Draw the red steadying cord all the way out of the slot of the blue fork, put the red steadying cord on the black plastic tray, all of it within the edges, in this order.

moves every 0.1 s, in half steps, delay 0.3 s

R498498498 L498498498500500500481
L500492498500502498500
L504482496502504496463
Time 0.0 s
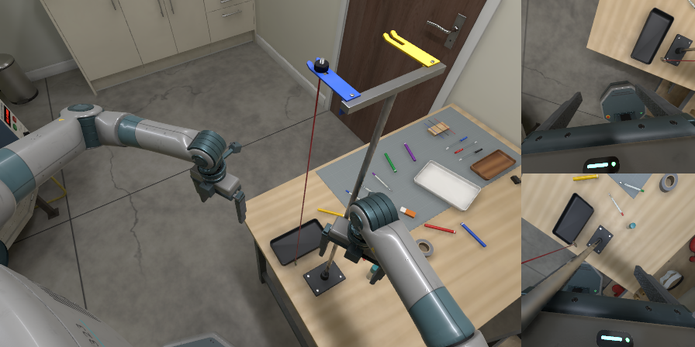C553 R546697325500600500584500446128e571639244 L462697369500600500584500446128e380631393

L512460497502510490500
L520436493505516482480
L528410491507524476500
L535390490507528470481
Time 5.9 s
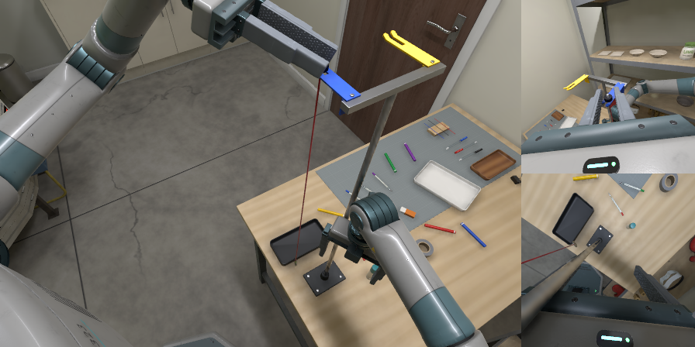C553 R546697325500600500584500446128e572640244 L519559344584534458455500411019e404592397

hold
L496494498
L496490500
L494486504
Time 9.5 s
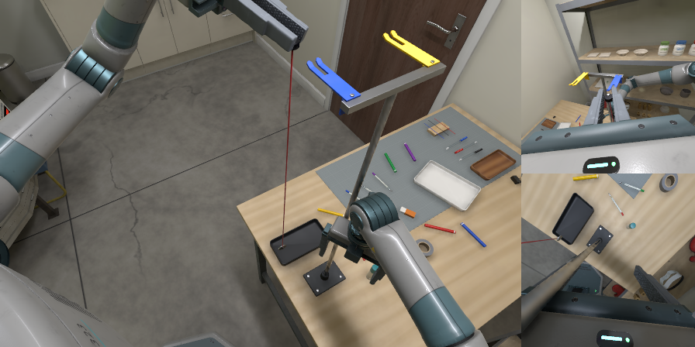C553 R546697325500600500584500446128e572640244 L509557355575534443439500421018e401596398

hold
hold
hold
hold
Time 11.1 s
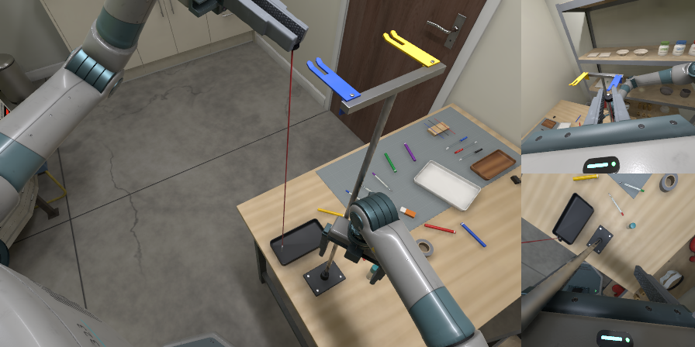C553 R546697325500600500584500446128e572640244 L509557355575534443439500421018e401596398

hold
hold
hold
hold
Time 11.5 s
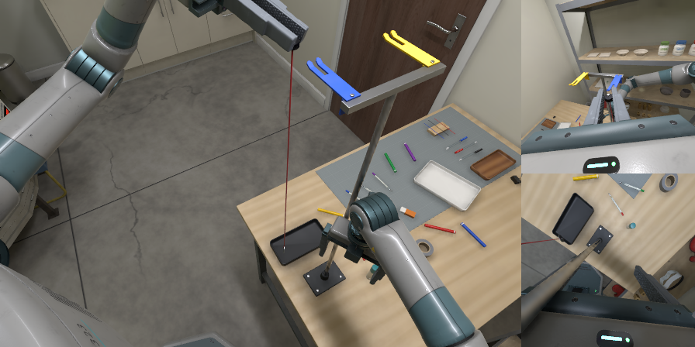C553 R546697325500600500584500446128e572640244 L509557355575534443439500421018e401596398

L504506502
L512518509
L525536515
L535552522
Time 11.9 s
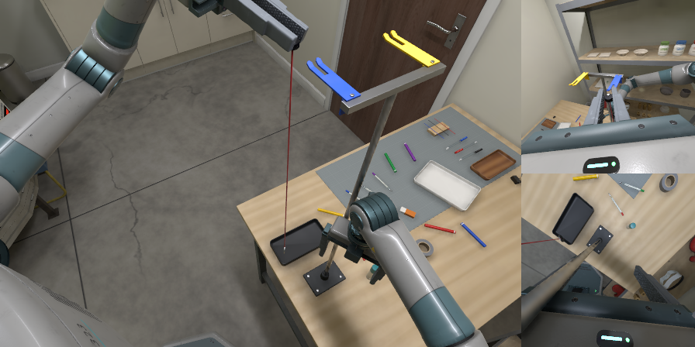C553 R546697325500600500584500446128e572640244 L509557355575534443439500421018e401596398

L541568524502500500500
L543580528e516544491
L545590530e517548489
L549596534502498502500
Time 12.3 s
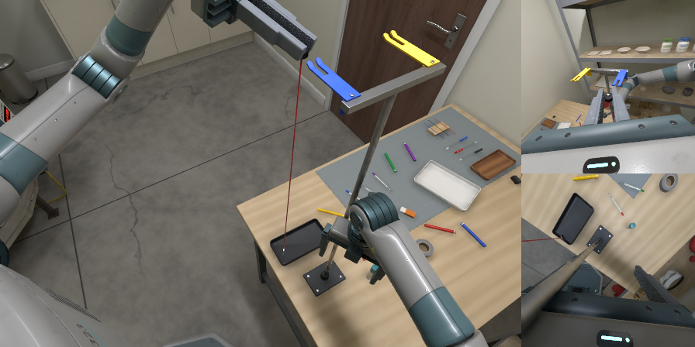C553 R546697325500600500584500446128e572640244 L514564358574534442439500421018e403599397

L548600538504496504500
L546602540506494506500
L534602536506494508500
L521600527508494508500
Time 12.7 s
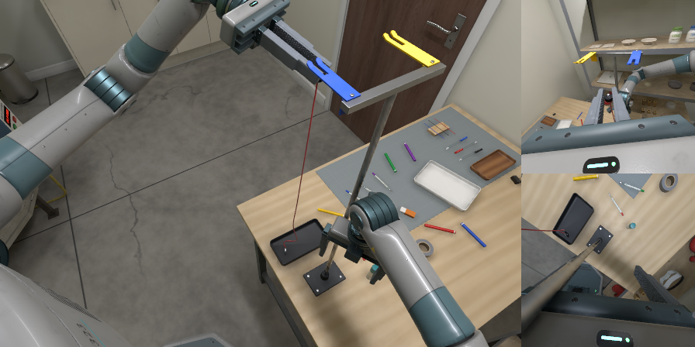C553 R546697325500600500584500446128e571639244 L522579364574535443439500421018e406607395

L497600516508494510500
L478602505508494510500e466538500
L462602496508494510500
L456602490508494510500
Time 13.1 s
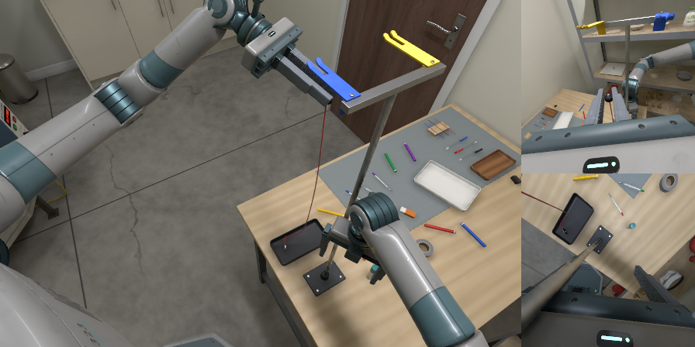C553 R546697325500600500584500446128e571639244 L529597369574540446441500419018e408614393

L462600488508494510500
L478600491507494512500
L508602502507494512500
L538602512507494512500
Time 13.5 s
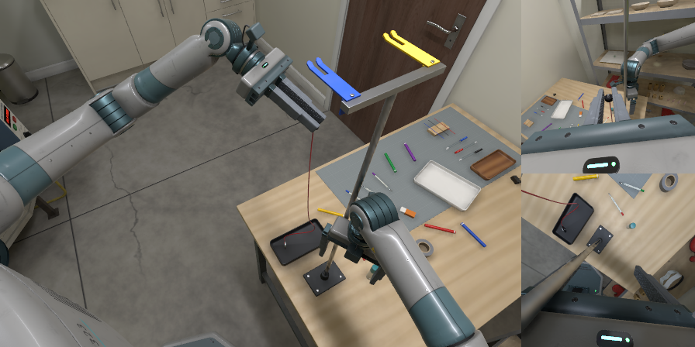C553 R546697325500600500584500446128e571639244 L523615369573547451445500417018e400622393

L561602521508494510500
L573602521507494512500
L569602519507492512500
L558602511508492510500
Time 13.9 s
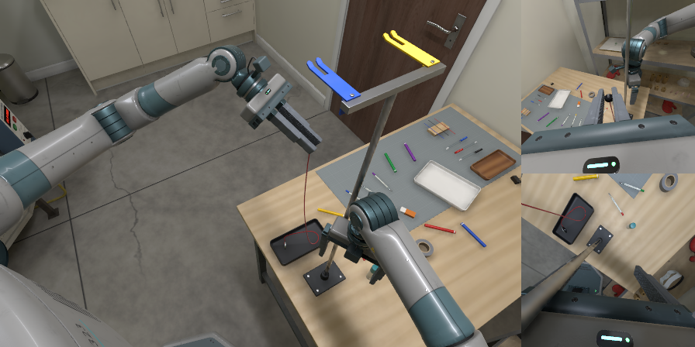C553 R546697325500600500584500446128e571639244 L526632370571554455447500415018e398628392

L536602502508492510500
L512600495508492510500e515526483
L485600487508492510500
L463600482508492510500
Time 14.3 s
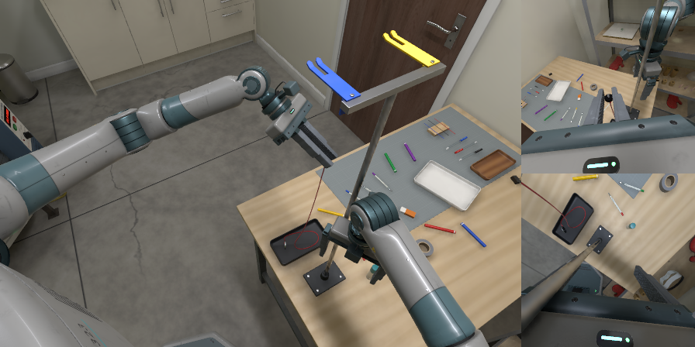C553 R546697325500600500584500446128e571639244 L537650373569560460450499413018e409631387

L445602480507494512500
L439602477505494512500
L443602479505494512500
L453602482505494512500
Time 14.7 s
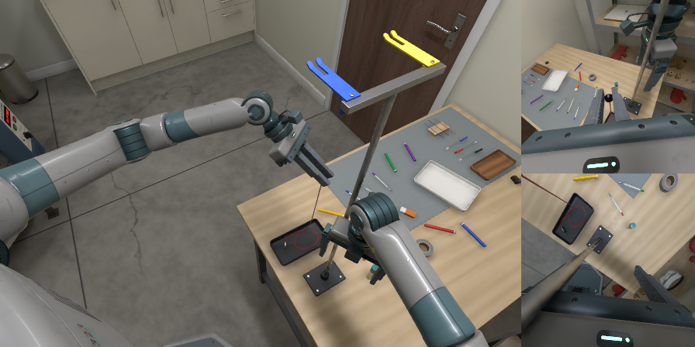C553 R546697325500600500584500446128e571639244 L535667371567566466454500411018e408637385

L476602489505496512500
L500602498505494512500
L524602505505494512500
L540602512505494512500
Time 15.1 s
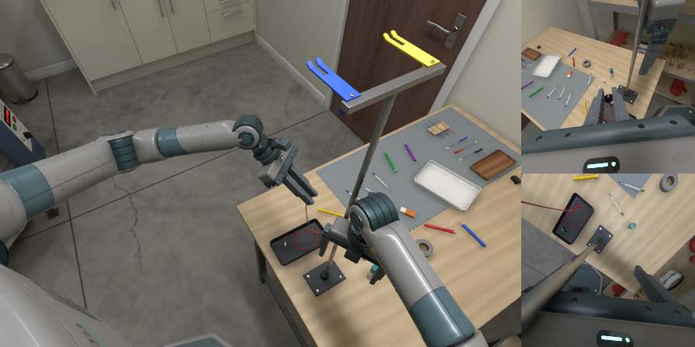C553 R546697325500600500584500446128e571639244 L527685368563572471457500410018e400645383

L547602516507494512500
L549600518507492512500e582508462
L541600516507492512500e576508457
L528600511507492512500e568510457
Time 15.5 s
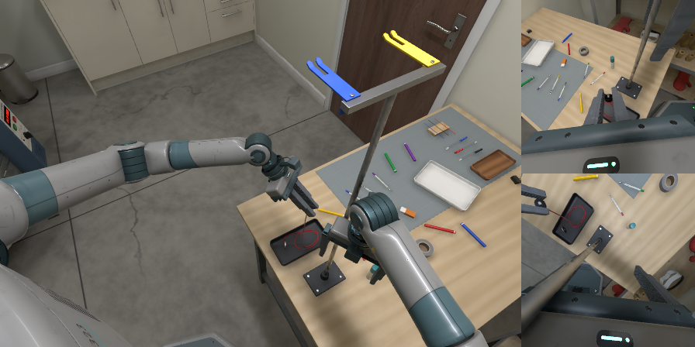C553 R546697325500600500584500446128e571639244 L531703369558577474460499408018e405649378

L510600500508492510500e550518458
L492600492506494510500
L479600483506494510500
L469600477504496508500
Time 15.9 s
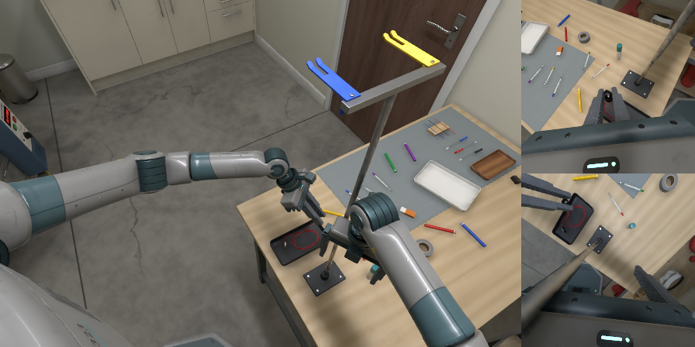C553 R546697325500600500584500446128e571639244 L538721371553582479463499407018e418651371

L465594476504496506500
L465588480502496506500
L470574489
L476560495502498502500
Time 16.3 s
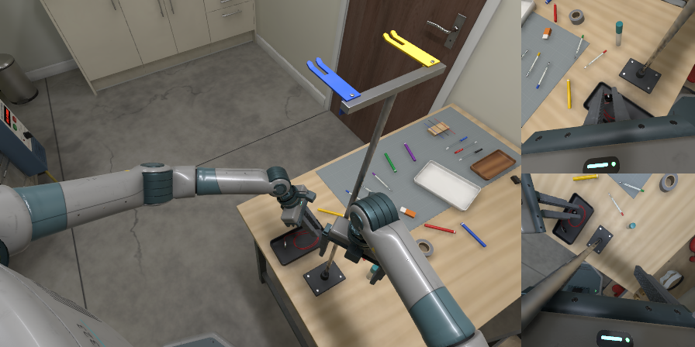C553 R546697325500600500584500446128e571639244 L535738368549585482466500406018e421656365

L484540501
L488526503
L494512506
hold
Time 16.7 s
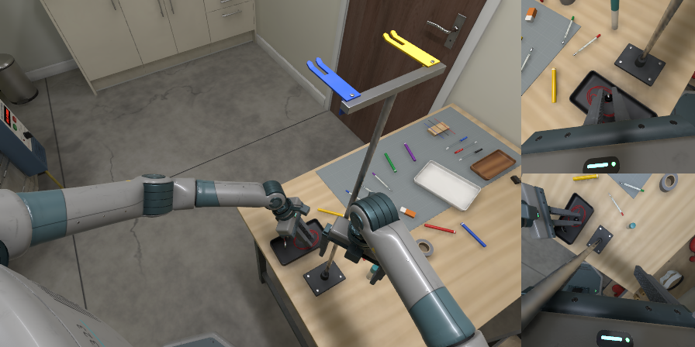C553 R546697325500600500584500446128e571639244 L531751367547586484468500405018e421662360

hold
hold
hold
hold
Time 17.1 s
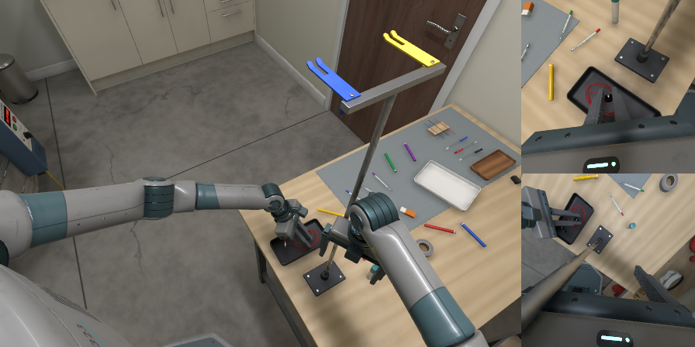C553 R546697325500600500584500446128e571639244 L530754367547587484468500405018e421663358

L496496500
L496494500
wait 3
L498498500500500500511
hold
hold
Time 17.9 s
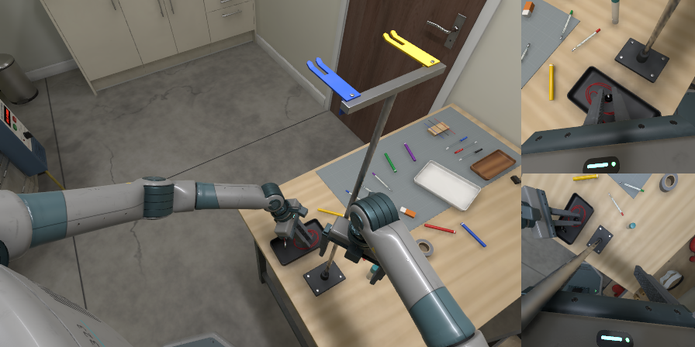C553 R546697325500600500584500446128e571639244 L530753368547587484468500405018e421663359

hold
L496494498
L494484500
L490468502
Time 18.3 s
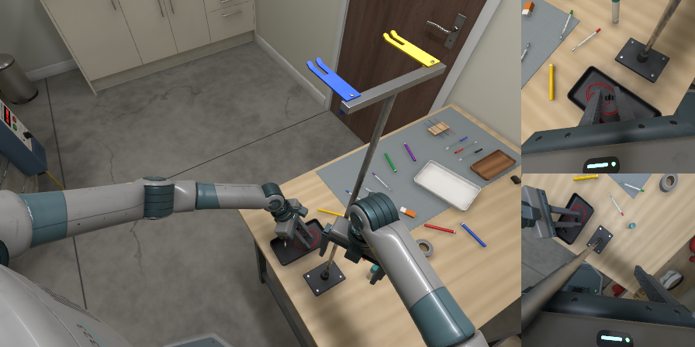C553 R546697325500600500584500446128e571639244 L530753368547587484468500405029e421663359

L482440505
L476412507500500500505e454474552
L470388507e445466562
L466374506498500500522e445458564
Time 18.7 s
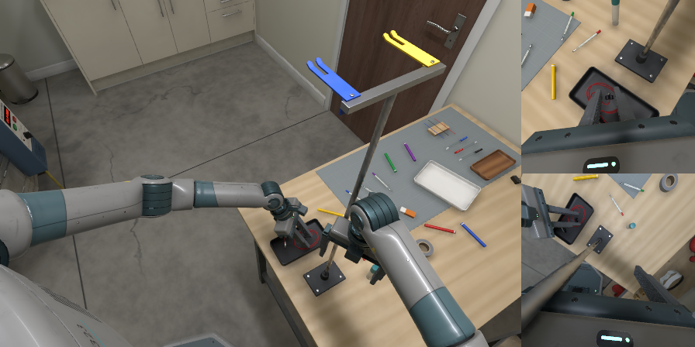C553 R546697325500600500584500446128e571639244 L529751368547587484468500405029e420662360

L466376506
L470388507498502500524
L476414505
L484440503
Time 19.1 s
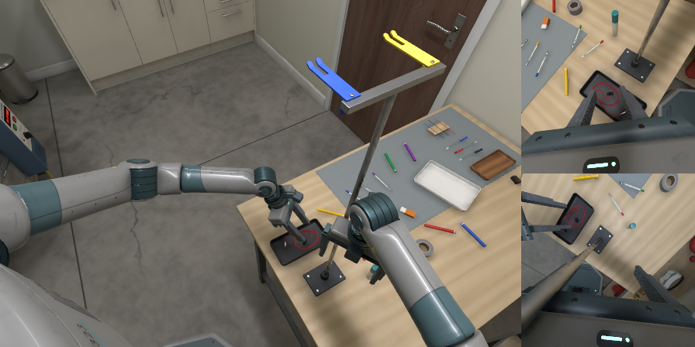C553 R546697325500600500584500446128e571639244 L525732369548587485468501405056e410658370

L490466502
L494484500500500500500
hold
hold
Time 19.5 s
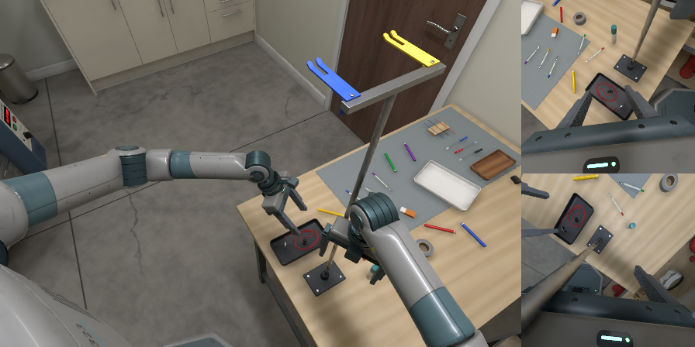C553 R546697325500600500584500446128e571639244 L521719371547587484468500405080e404652376

hold
hold
hold
hold
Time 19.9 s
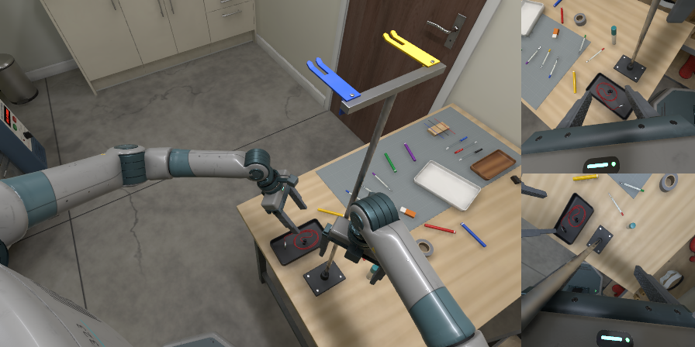C553 R546697325500600500584500446128e571639244 L521718371547587484468500405080e404651377

hold
hold
hold
hold
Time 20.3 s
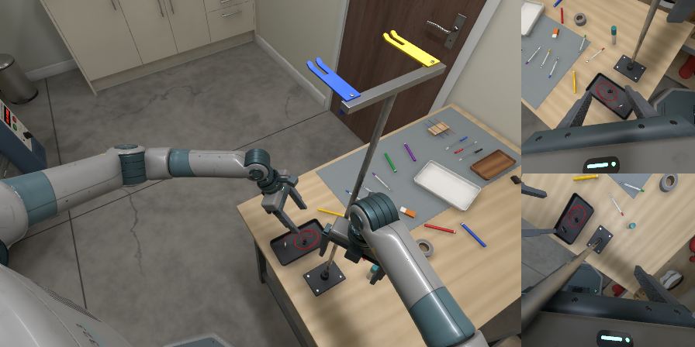C553 R546697325500600500584500446128e571639244 L521718371547587484468500405080e404651377

hold
hold
hold
hold
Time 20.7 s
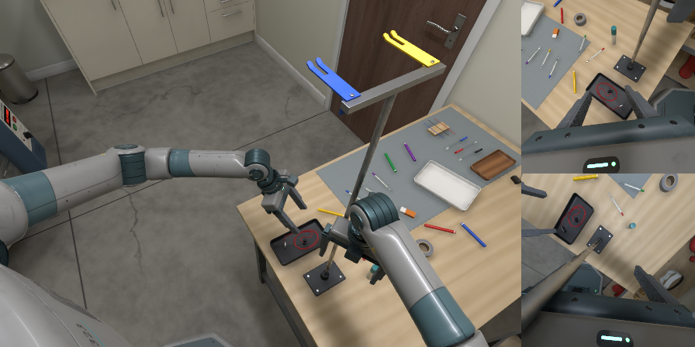C553 R546697325500600500584500446128e571639244 L521718371547587484468500405080e404651377

done
